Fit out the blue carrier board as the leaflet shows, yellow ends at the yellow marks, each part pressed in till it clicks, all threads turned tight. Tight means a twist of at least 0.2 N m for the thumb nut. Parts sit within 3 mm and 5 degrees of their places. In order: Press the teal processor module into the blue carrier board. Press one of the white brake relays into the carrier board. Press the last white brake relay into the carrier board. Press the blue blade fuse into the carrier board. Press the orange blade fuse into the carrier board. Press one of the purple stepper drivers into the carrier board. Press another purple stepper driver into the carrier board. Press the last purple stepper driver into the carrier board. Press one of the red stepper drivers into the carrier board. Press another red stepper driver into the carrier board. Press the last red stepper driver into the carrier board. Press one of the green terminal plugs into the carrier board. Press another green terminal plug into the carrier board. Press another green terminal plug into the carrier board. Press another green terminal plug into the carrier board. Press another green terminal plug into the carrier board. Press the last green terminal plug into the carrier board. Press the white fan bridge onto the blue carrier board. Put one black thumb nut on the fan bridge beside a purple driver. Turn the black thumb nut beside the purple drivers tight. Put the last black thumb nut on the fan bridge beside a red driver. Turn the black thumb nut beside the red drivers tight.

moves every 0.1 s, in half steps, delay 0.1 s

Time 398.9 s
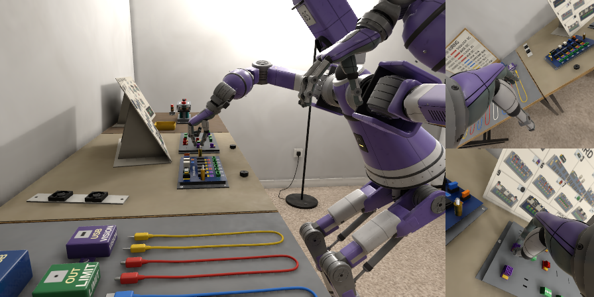C515 R476569533500600500401500489003t515533625i516559626m506544574r490540566e544501595 L556513402500600500599500511096t515512623i521394624m504394625r487393622e628513375

Rt501509497i502488496m500500497r500500497
R500498500t501512496i502486495
R500488500i502488496m500500497r500500497
R500472498m500500497r500500497
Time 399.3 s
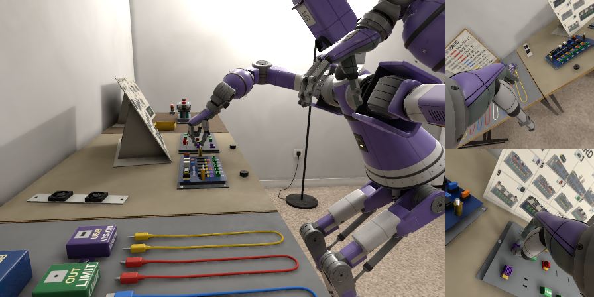C515 R476569533500600500401500489001t515534624i516557625m506544571r490540563e544501595 L556513402500600500599500511096t515512623i521394624m504394625r487393622e628513375

R502446490m500500497
R503426476m500500497r500500497
R506426448e489458468
R507442424m500500497r500501497e478460449
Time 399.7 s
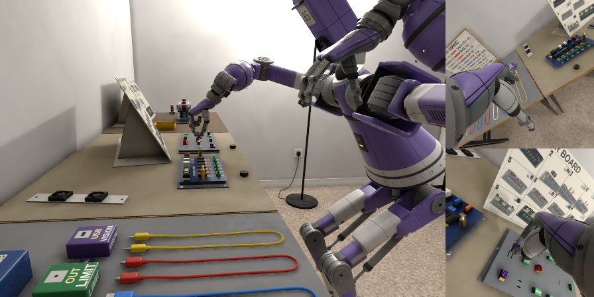C515 R477557530500600500401500489001t515534624i516557626m506544568r490540560e545497594 L556513402500600500599500511096t515512623i521394624m504394625r487393622e628513375

R510468406e469468433
R510486396
R513496390m500500497r500501498
R513500390
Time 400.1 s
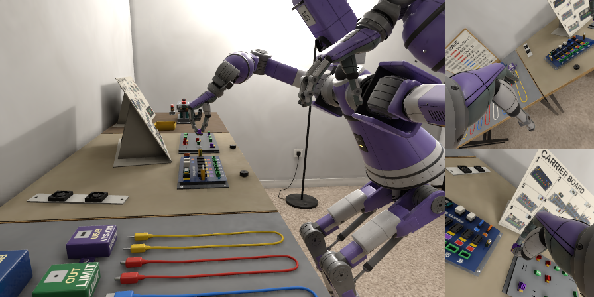C515 R479551509500600500401500489002t515534624i516557626m506544566r490541557e539490581 L556513402500600500599500511096t515512623i521394624m504394625r487393622e628514375

R513502392
R511500392
R511500392e484496401
R513500388e490498398
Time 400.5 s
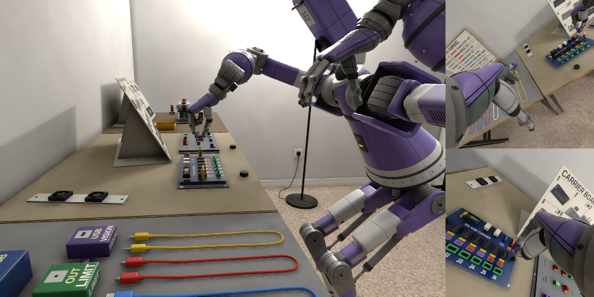C515 R482551486500600500401500489002t515534624i516557626m506544563r490542556e533489562 L556513402500600500599500511096t515512623i521394624m504394625r487393622e628514375

R513500390e496504400
R513504392e500514400
R512516396
R510530410e501546420
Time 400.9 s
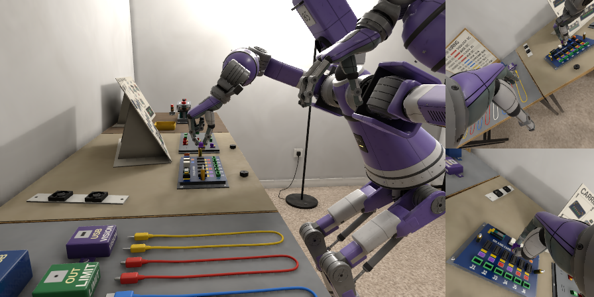C515 R484551463501600500401501489002t515534624i516557626m506544563r490542556e531490539 L556513402500600500599500511096t515512623i521394624m504394625r487393622e628514375

R507544434e494566444
R504550462e493568470
R501542484e494550492
R500526496e496530502
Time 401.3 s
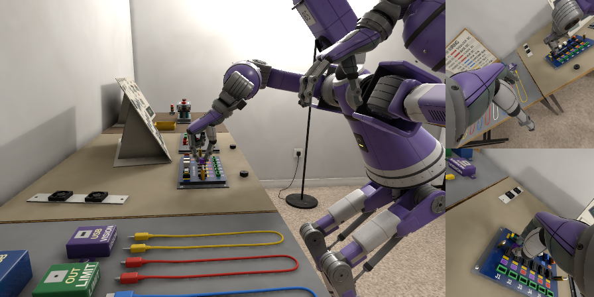C515 R486560450501600500401501489002t515534624i516557626m506544563r490542556e531502526 L556513402500600500599500511096t515512623i521394624m504394625r487393622e629513375

R500514500e498516506
hold
hold
hold
hold
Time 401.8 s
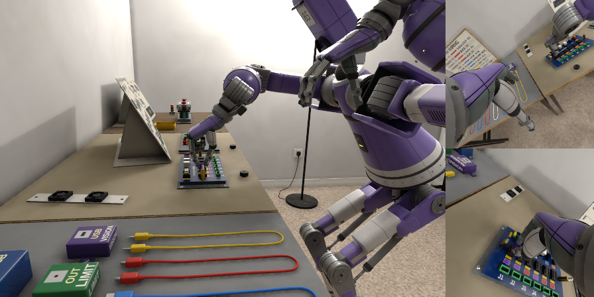C515 R486563450500600500401500489002t515534624i516557626m506544563r490542556e530506526 L556513402500600500599500511096t515512623i521394624m504394625r487393622e628514375

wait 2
R500504500500502500500
R500506500500504500500e500514502
R500506500e498520500
R500506502e498516502
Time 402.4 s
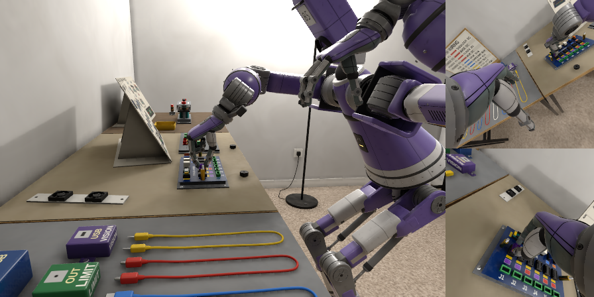C515 R486563450500600500400500491002t515534624i516557626m506544563r490542556e530507526 L556513402500600500599500511096t515512623i521394624m504394625r487393622e628513375

R500506500e498516500
R500504500e498518500
R500506500e498518500
Re500510504
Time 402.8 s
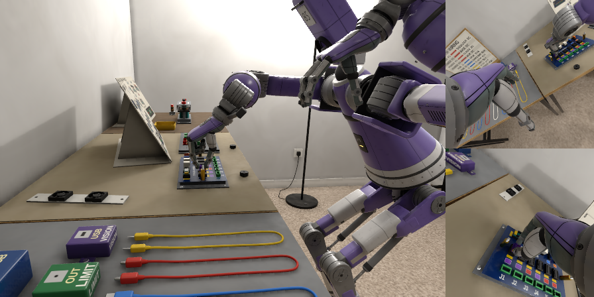C515 R486565450500600500400500491002t515534624i516557626m506544563r490542556e530511526 L556513402500600500599500511096t515512623i521394624m504394625r487393622e628514375

R500502500
hold
hold
hold
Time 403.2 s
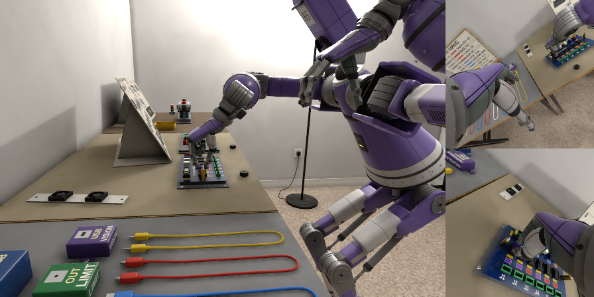C515 R486565450500600500400500491002t515534624i516557626m506544563r490542556e530512526 L556513402500600500599500511096t515512623i521394624m504394625r487393622e628514375

R500504500t503515495i503486495m500501500r500501500
R500506500t504523491i504478490r500501501
R500510500t504528488i505473487r500501500
R500512500
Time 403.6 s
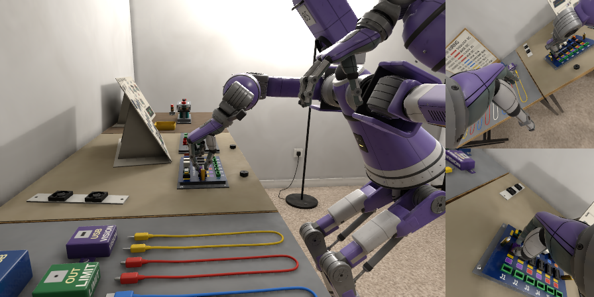C515 R485566451500600500400500491001t515535624i517557626m506545563r490543556e530513526 L556513402500600500599500511096t515512623i521394624m504394625r487393622e628514375

R500514500
R500518502m500500499
R500522502e500520504
R500524502e500524504
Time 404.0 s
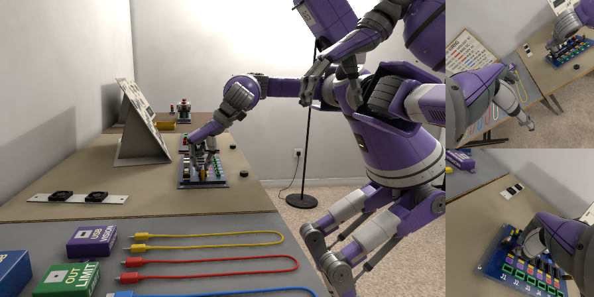C515 R486566450500600500400500491001t515535624i516557626m506545563r490543556e530513527 L556513402500600500599500511096t515512623i521394624m504394625r487393622e628514375

Rt504526489i506472486e500518502
hold
hold
hold
R500514500
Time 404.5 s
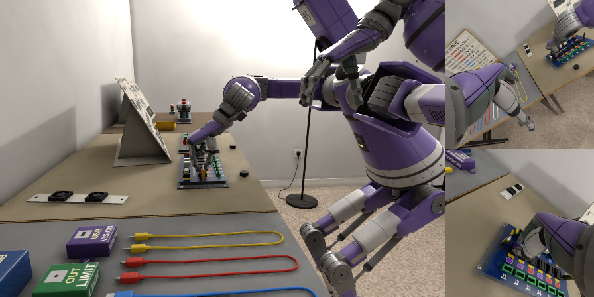C515 R486566450500600499400500491000t514536623i516557626m506545563r490543556e530515527 L557513402500600500599500511096t515512623i521394624m504394625r487393622e628514375

R500508500
R500500500
R500496500
R500496500
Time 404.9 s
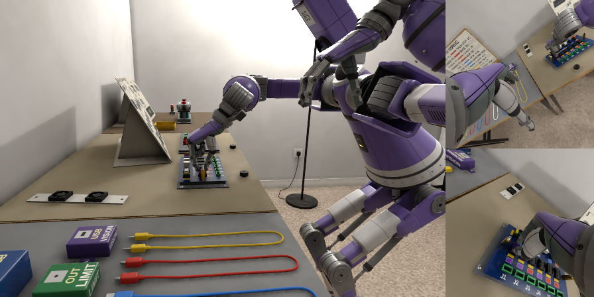C515 R486566450500600500400500491001t515535624i516557626m506545563r490543556e530515527 L556513402500600500599500511096t515512623i521394624m504394625r487393622e628514375

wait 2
Rt502514495i503485494
R500498500t501500500i500499500
Rt500499500i500501500
Rt500499500i499501500
Rt500499499i500502499
Rt500498500i500502500
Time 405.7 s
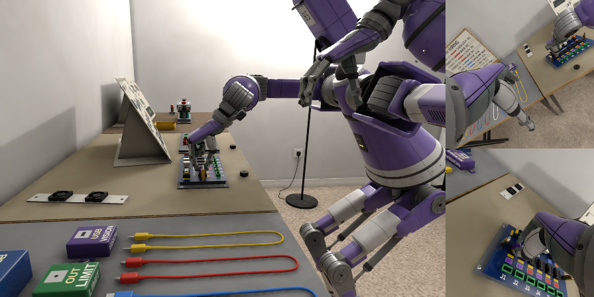C515 R486566450500600500400500491004t514533624i516559626m506545562r490543556e530515527 L556513402500600500599500511096t515512623i521394624m504394625r487393622e628514375

Rt500491500i499510499m500499504r500498504
Ri499509500r500499505
Rt500495501i499506500m500499508r500499505
R500498500m500500505r500499505
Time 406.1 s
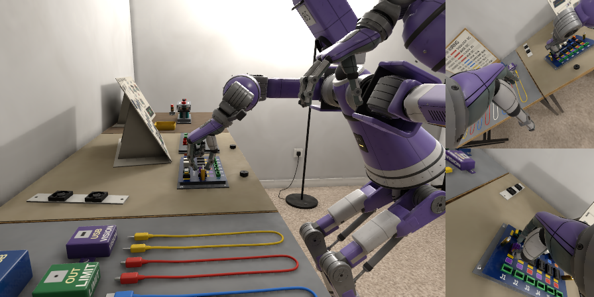C515 R486566450500600500400500491014t514526624i515566625m506544565r490542559e530515527 L556513402500600500599500511096t515512623i521394624m504394625r487393622e628514375

R500488500t501501500m500500503r500499505
R502474502m500500502r500499504
R501458516m500500502
R502450536
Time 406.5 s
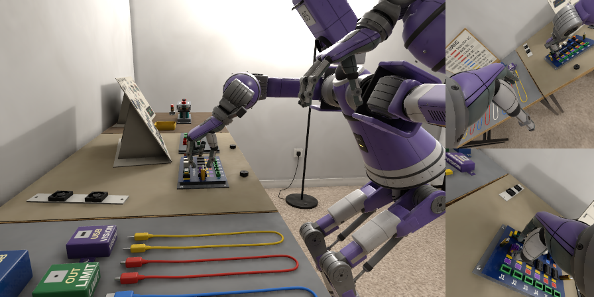C515 R486562451500600500400500491015t515526624i515568626m507544570r490541565e529512528 L556513402500600500599500511096t515512623i521394624m504394625r487393622e628514375

R503458564m500500502
R504470588m500500502
R504486602
R506496604m500500502
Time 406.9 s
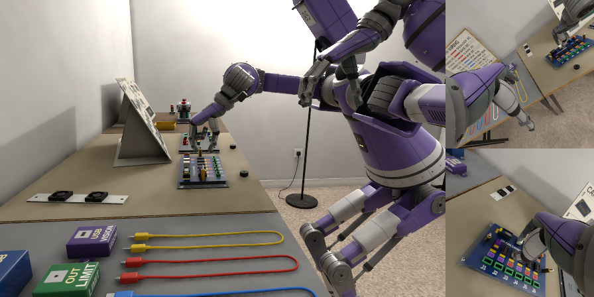C515 R486554463500600500400500491015t515526624i515568626m507543573r490541566e527508540 L556513402500600500599500511096t515512623i521394624m504394625r487393622e628514375

R506502606500498498500
R506502606
R506502606
R506500604
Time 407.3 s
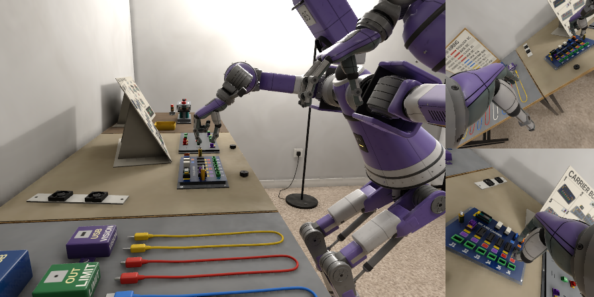C515 R488554486500600499401500490015t515526624i515568626m507543574r490541566e529508563 L556513402500600500599500511096t515512623i521394624m504394625r487393622e629514375

R506500606502498500500
R508500604
R508502606
R506504604500500498500
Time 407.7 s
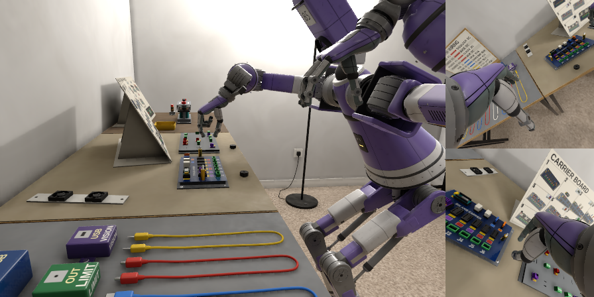C515 R489554508499600500401499489015t515526624i515568626m507543574r490541566e536509584 L556513402500600500599500511096t515512623i521394624m504394625r487393622e629514375

R504512598
R504520590
R503532566
R502540542
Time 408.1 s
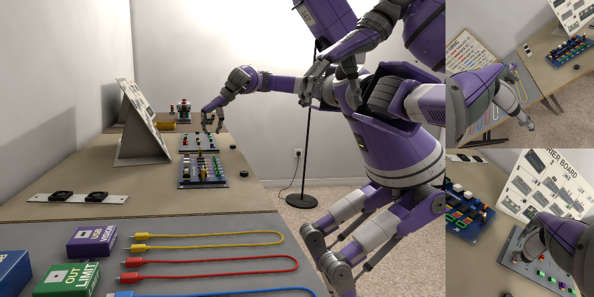C515 R490556529500600500401500489015t515526624i515568626m507543574r490541566e547512601 L556513402500600500599500511096t515512623i521394624m504394625r487393622e629514375

R501534518500498500500
R500522506
R500512502
R500504500
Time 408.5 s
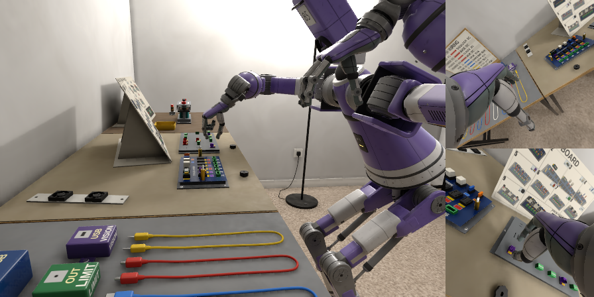C515 R490563535500600500401500488015t515526624i515568626m507543574r490541566e551515605 L556513402500600500599500511096t515512623i521394624m504394625r487393622e628514375

hold
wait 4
R498506500500502500500
R498514498
R498520498
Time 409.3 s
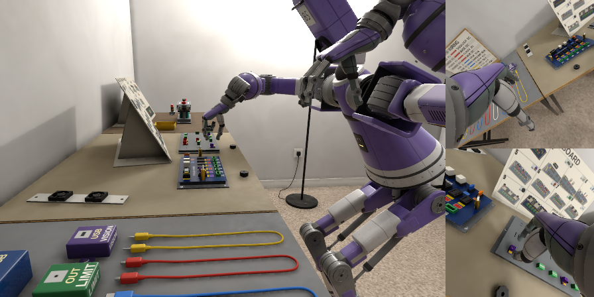C515 R490564535500600500401500488015t515526624i515568626m507543574r490541566e551516605 L556513402500600500599500511096t515512623i521394624m504394625r487393622e628514375

R498522500
R500518500
R500512500500502500500t500502500i500496499
R500508500t500504501i501494500
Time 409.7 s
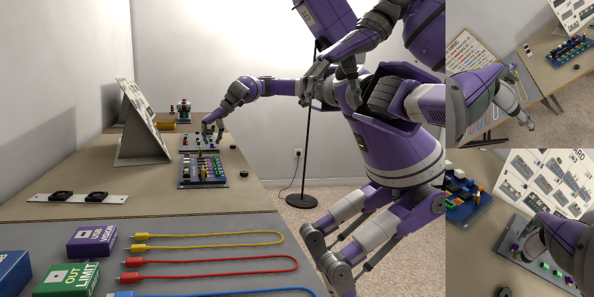C515 R490568535500600500401500489015t515526624i515568626m507543574r490541566e551517604 L556513402500600500599500511096t515512623i521394624m504394625r487393622e628514375

Rt500504500
R500504500t500504500i501496500
Rt500505500i500494500
hold
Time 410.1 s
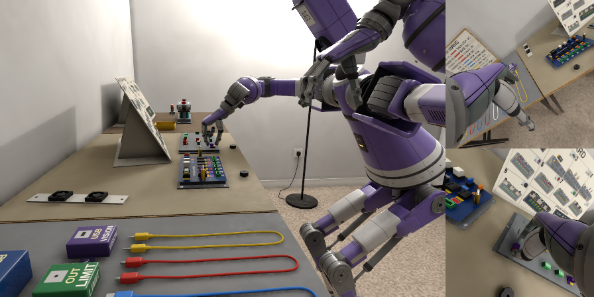C515 R490569535500600500401500490008t515530624i516563626m507543574r490541566e551518604 L556513402500600500599500511096t515512623i521394624m504394625r487393622e628514375

Rt500504500i500495500
Rt500505500i500499500
Rt500506500
Rt500504498i501494498
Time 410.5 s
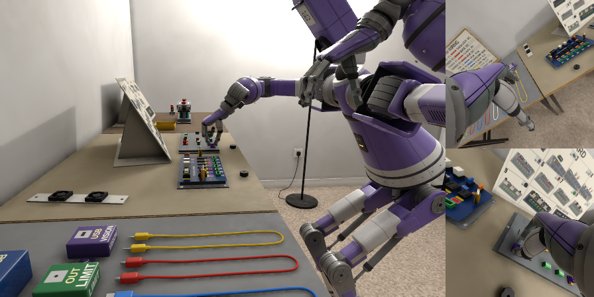C515 R490569535500600500401500489003t515533625i516559626m507543574r490541566e551518604 L556513402500600500599500511096t515512623i521394624m504394625r487393622e628514375

Rt501507497i502489496m500500498r500500498
R500500500t501510496i503484495m500500497r500500497
R500486500t501512496i502487496
R500468498m500500497r500500497
